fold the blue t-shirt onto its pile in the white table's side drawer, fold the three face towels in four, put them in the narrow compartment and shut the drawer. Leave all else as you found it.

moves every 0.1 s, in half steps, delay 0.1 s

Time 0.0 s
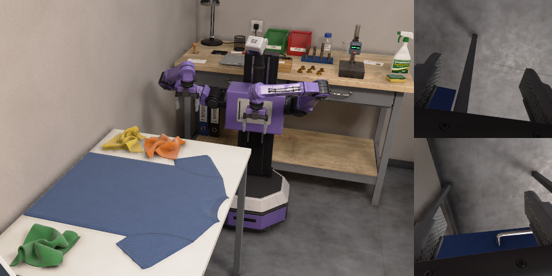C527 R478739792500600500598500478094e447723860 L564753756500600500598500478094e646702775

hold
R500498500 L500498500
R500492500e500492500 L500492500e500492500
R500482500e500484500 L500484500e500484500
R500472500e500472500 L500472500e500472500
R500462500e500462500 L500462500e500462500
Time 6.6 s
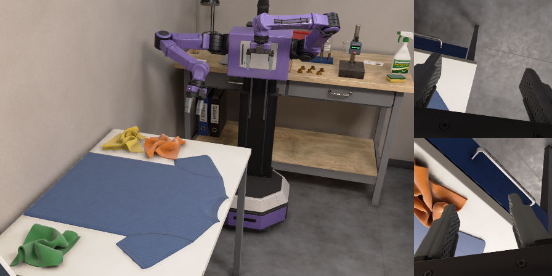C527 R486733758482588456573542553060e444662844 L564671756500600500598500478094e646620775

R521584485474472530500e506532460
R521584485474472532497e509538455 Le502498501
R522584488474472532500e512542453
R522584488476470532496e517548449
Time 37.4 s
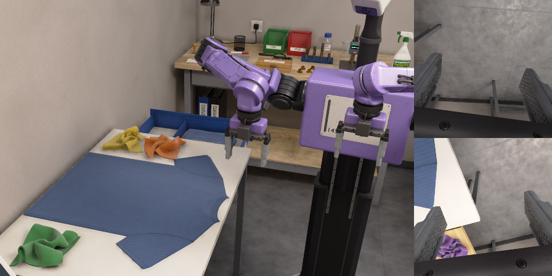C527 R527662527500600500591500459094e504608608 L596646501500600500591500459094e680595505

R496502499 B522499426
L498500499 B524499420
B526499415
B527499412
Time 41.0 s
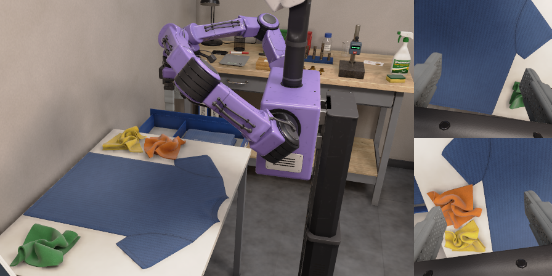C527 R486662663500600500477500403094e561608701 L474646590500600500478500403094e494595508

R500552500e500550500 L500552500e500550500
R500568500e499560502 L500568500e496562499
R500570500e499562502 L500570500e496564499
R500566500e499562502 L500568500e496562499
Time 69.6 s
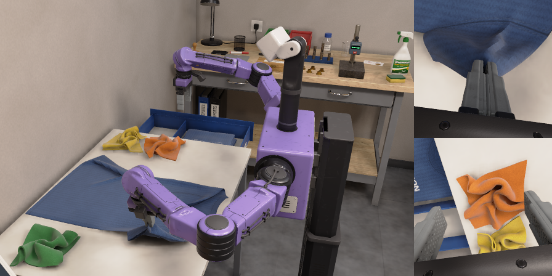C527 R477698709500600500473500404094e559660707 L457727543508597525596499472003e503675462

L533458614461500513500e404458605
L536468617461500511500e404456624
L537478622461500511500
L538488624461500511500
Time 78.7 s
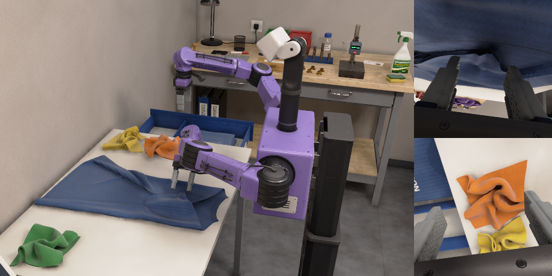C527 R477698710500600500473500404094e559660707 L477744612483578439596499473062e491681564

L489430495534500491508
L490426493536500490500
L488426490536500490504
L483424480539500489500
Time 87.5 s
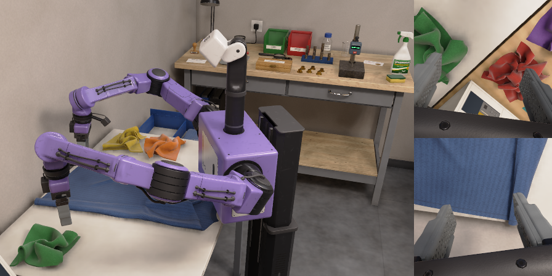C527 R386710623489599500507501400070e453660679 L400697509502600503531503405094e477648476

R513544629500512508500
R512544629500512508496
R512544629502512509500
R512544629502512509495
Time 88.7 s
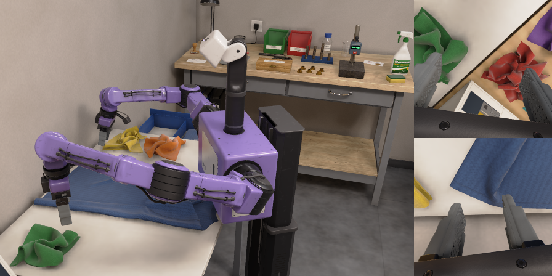C527 R390730681475597502490499401046e485684701 L400697509502600503531503405094e477648476

R504508522
hold
hold
hold
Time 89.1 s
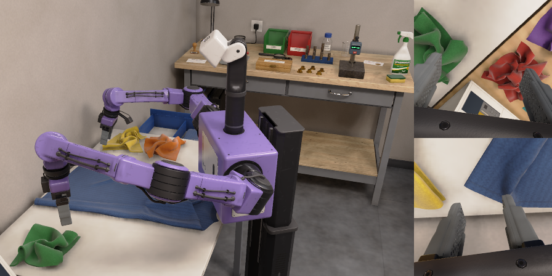C527 R391731684474597503489500401046e487685701 L400697509502600503531503405094e477648476

hold
hold
hold
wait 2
R495522503
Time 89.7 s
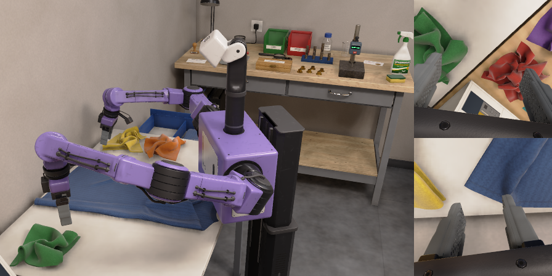C527 R391731684474597503489500401046e487685701 L400697509502600503531503405094e477648477

R488546505500500500497
R482568505
R477576506
R477578506
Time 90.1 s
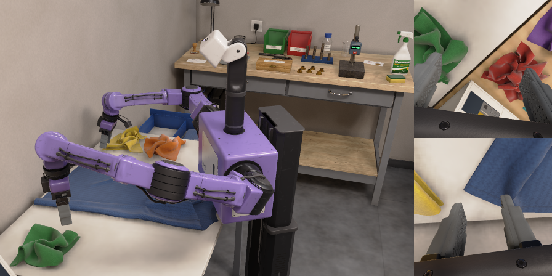C527 R388739685475597503489500401043e485684700 L400697509502600503531503405094e477648476

R477576506
R484564504
R491550502
R496538501
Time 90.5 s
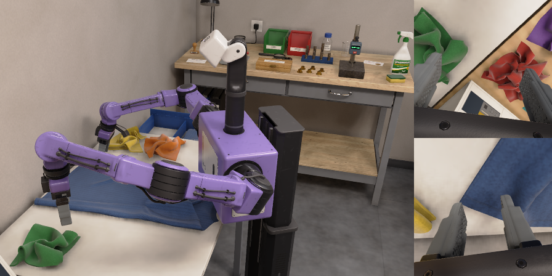C527 R386750685475597503489500401043e481682699 L400697509502600503531503405094e477648476

R500530500
R500520500
hold
hold
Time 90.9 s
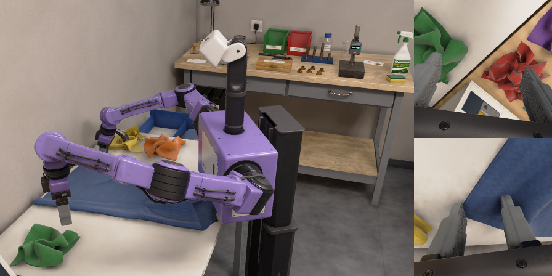C527 R385753685474597503489500401043e480682699 L400697509502600503531503405094e477648476

R502504501500500500497
hold
hold
hold
hold
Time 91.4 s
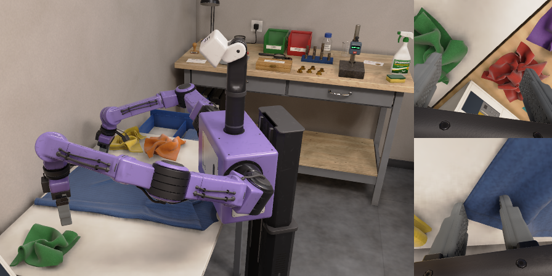C527 R385753685474596502489499401040e480682699 L400697509502600503531503405094e477648476

R499504502502500501495
hold
hold
R501504502
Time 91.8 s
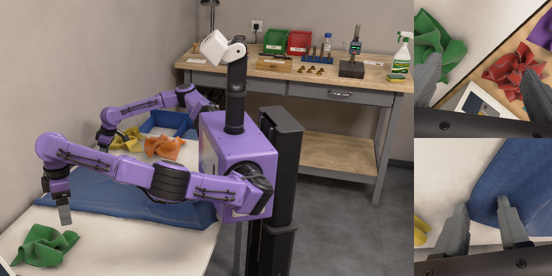C527 R385753685473596503489500401035e480682699 L400697509502600503531503405094e477648476

R501504502501500498500
R501504502501500498493
hold
hold
hold
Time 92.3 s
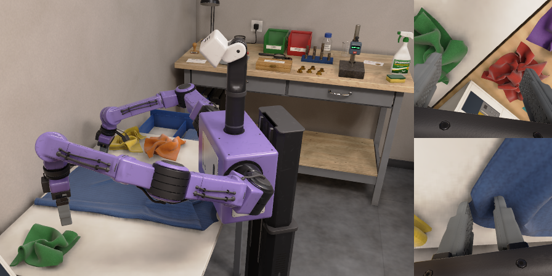C527 R385753685474597503489500401028e480682699 L400697509502600503531503405094e477648476

R501504502500500500494
hold
hold
hold
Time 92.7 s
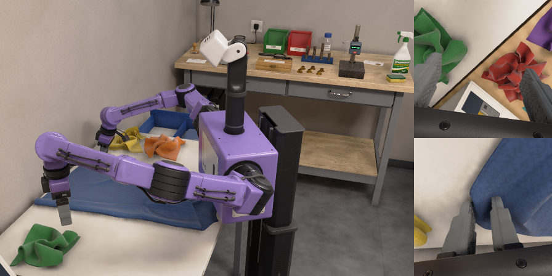C527 R385753685474596502489499401022e480682699 L400697509502600503531503405094e477648476

R500504500502500499494
hold
R500504500502500499494
hold
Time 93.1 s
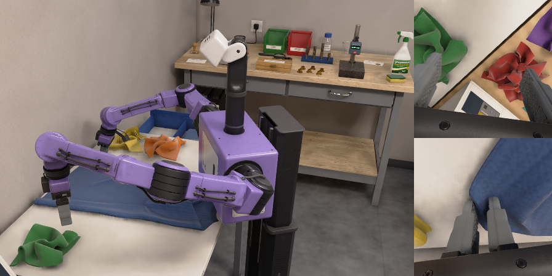C527 R385753685474597503489500401010e480682699 L400697509502600503531503405094e477648476

R501504502500500500500
R501504502500500500497
hold
R501504502500500500503
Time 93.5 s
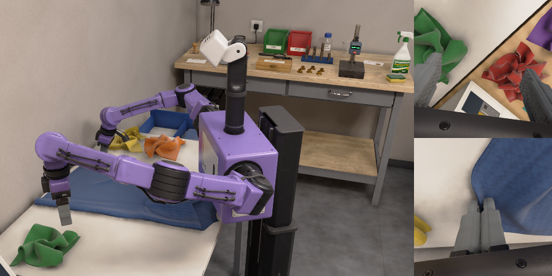C527 R385753685474596503489500401005e480682699 L400697509502600503531503405094e477648477

R501504502500500500495
hold
hold
hold
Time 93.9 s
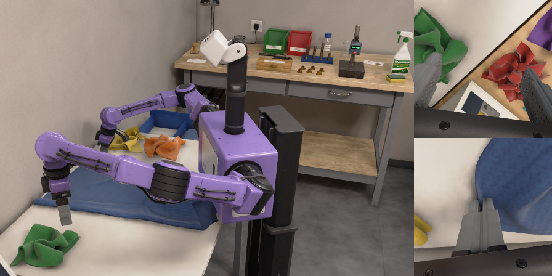C527 R385753685474596503489500401003e480682699 L400697509502600503531503405094e477648476

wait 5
R498480499504506501500
R497454497508512502500
R489424486511518505500
R483406472511520505500
R475406457513522506500
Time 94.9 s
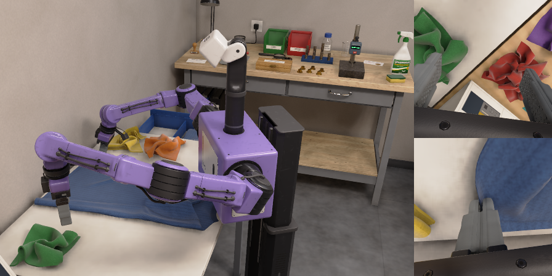C527 R385747685472596507483502402003e481682699 L400697509502600503531503405094e477648477

R467412444513522506500
R460430432511522505500
R455444422511520505500
R449462412511520505500e418450454
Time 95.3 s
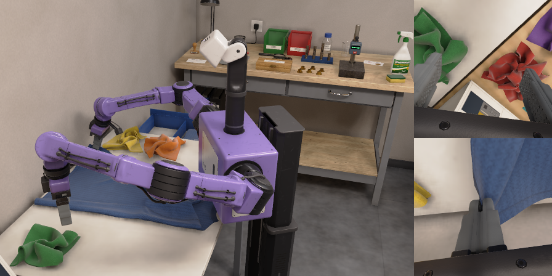C527 R380734676471594516472508404003e473676696 L400697509502600503531503405094e477648477

R448482403511520505500e410452444
R447504397513522506500e407462435
R449524397510520507500e407466426
R456534410510518507500e421476430
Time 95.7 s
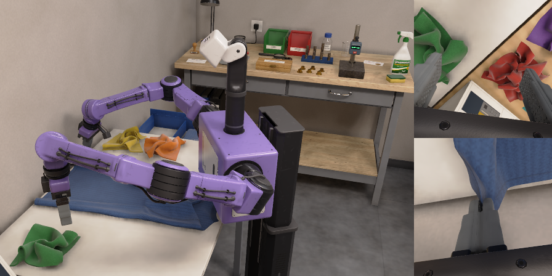C527 R372731662471592525461513409003e459669687 L400697509502600503531503405094e477648476

R465540427507514506500
R472540441507512504500
R476542449505512504500
R474550446507514504500
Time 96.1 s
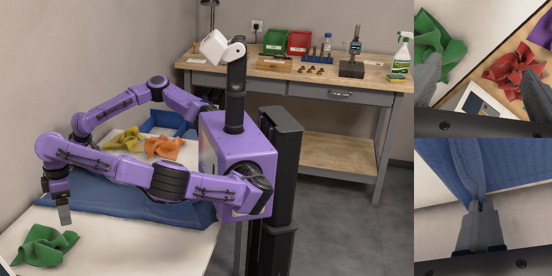C527 R367737650471590532453516413003e449667677 L400697509502600503531503405094e477648476

R473558444509516505500
R478564449510518507500
R483560459510518507500
R489542474507514506500
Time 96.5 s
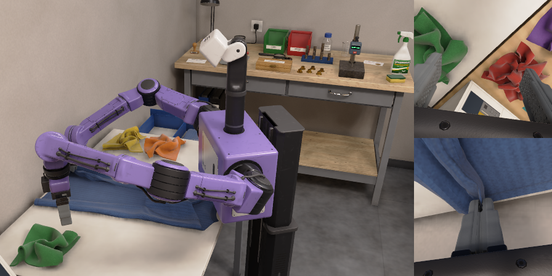C527 R363746642472588538446518418003e441668666 L400697509502600503531503405094e477648476

R496524486
hold
hold
hold
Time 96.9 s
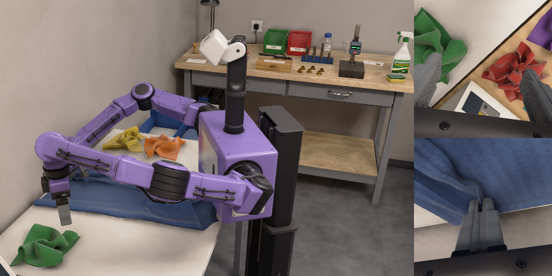C527 R362750640472587541442519421003e439669663 L400697509502600503531503405094e477648476

hold
R499500498502500501510
R497500495502500501523
R497500491e494508492
R493500488
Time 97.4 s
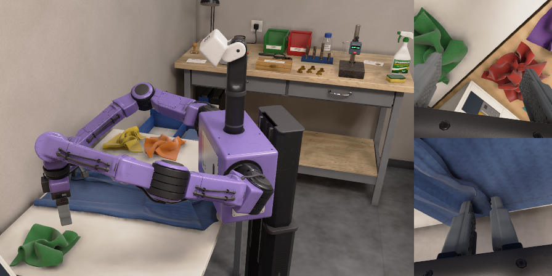C527 R362750640472586542442519421026e439669662 L400697509502600503531503405094e477648476

R489498480
R485500475
R483500468
R479500465
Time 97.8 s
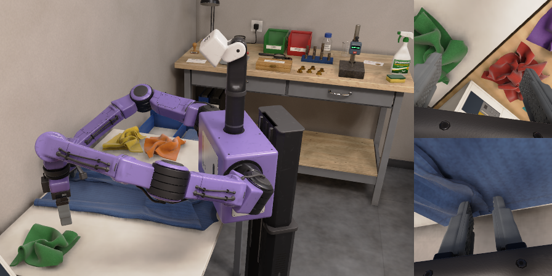C527 R360750637472586542442520421026e438670661 L400697509502600503531503405094e477648476

R480500463
R482496463500500500512
R493476467
R508450473500500500515
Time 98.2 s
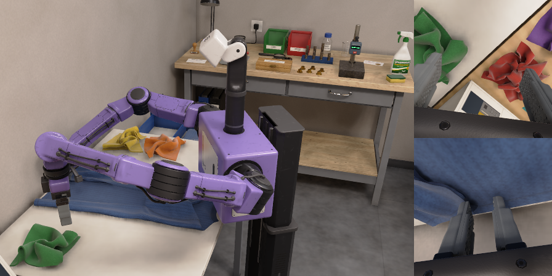C527 R357750631472586542441520421038e435671654 L400697509502600503531503405094e477648476

R520430475e509466511
R532420478498498499507e516462524
R555418485492492491500e529458548
R580418491486482485508e545456574
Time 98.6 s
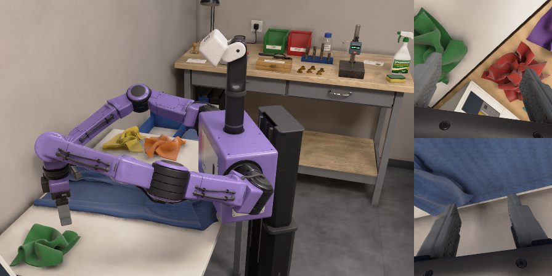C527 R360740627472586542442519421057e437665656 L400697509502600503531503405094e477648476

R602418495482476478500e558462592
R615418499478470475507e566472599
R620418498478470475500e570480594
R621418499478468475507e572488588
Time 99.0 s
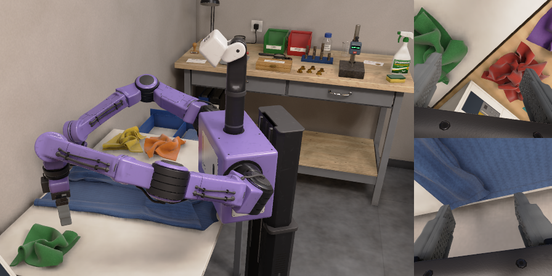C527 R372729627475591532452517414072e443660667 L400697509502600503531503405094e477648476

R621418499478470475500e572494580
R621418499477468472508e571500571
R621418499477468472500e568504564
R623418499477468472507e564510557
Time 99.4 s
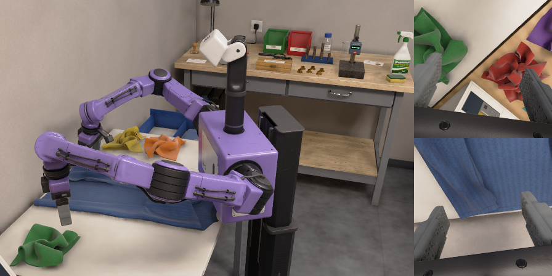C527 R390717626483597518469512406087e454659680 L400697509502600503531503405094e477648476

R623418499479468473500
R618420498479470473500
R588440499485478479500
hold
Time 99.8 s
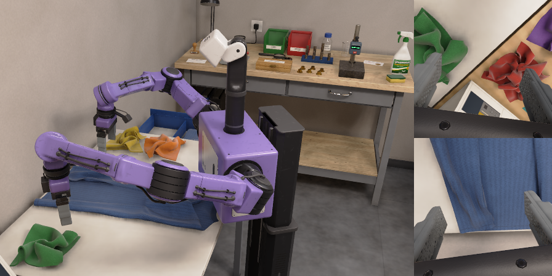C527 R411703626495600503488502401094e466661690 L400697509502600503531503405094e477648476

R523486501496494493500
hold
hold
hold
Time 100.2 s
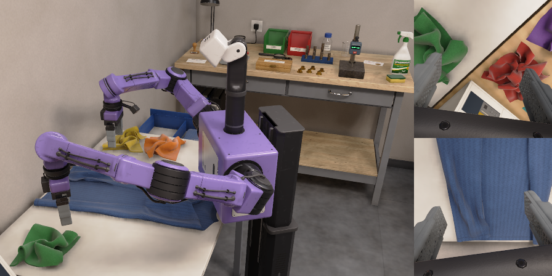C527 R415700626499600500492500400094e467661691 L400697509502600503531503405094e477648476

R467522484502504507500
R432544469504508516497
R401564456504510522500
R388570450505510526500e439494453
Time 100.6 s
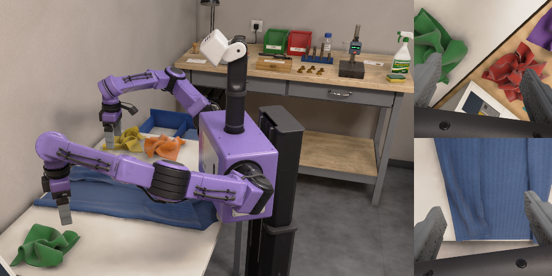C527 R410703624496600501490501401091e463659687 L400697509502600503531503405094e477648476

R384572449504510528500
R384572449504510528497
R384574449504510528500
R384574449504510528500
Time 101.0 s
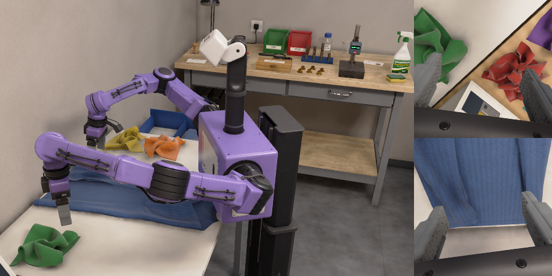C527 R393714617484599505484502401088e453659678 L400697509502600503531503405094e477648476

R384574449503510530500e438514429
R384572449503508530500e437526425
R384572449503508530500
R384572449504508528496
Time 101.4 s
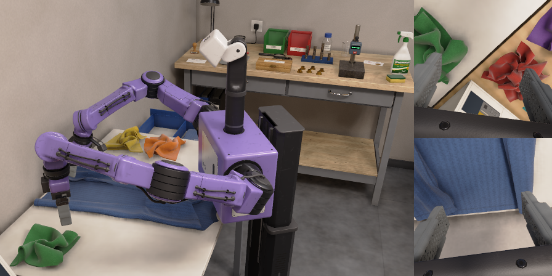C527 R375725609471595508478502402088e443661667 L400697509502600503531503405094e477648476

R384572449504510528500
R390568450504510528500e451540406
R417550463
R452528477502504515500
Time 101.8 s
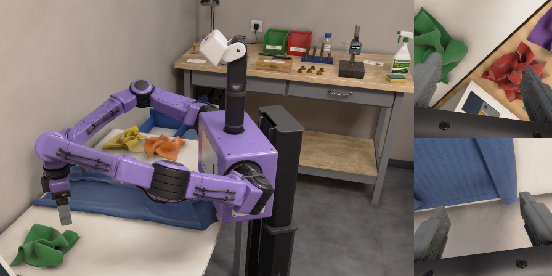C527 R358736601459590513473501404084e435666653 L400697509502600503531503405094e477648476

R480510490
hold
hold
hold
